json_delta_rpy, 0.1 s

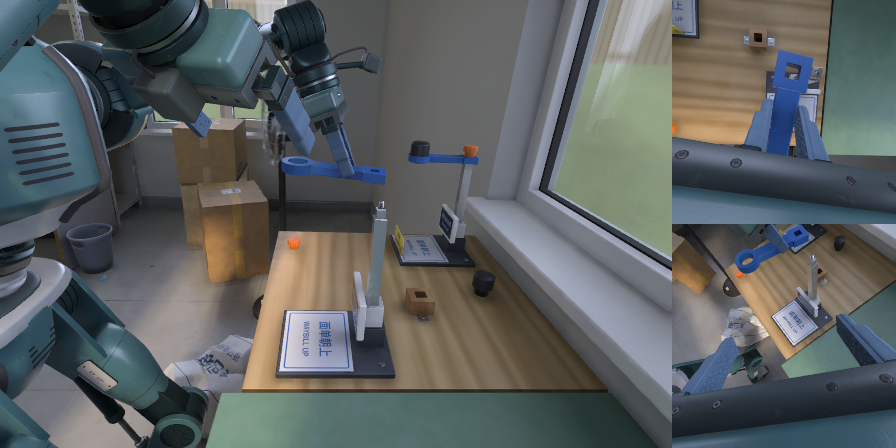R 379 -132 409, 30 68 -67, 90 -43 -3, 110. L 494 87 320, 37 -4 -93, -16 -99 -2, 25. Base. Camera 446 -510 478, 5 92 -40, 100 -4 4

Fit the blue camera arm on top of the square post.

{"left": {"position": {"x": 0.7, "y": -11.3, "z": 2.5}, "rotation": {"roll": -0.5, "pitch": -0.9, "yaw": 2.8}, "grip": 0.00}}
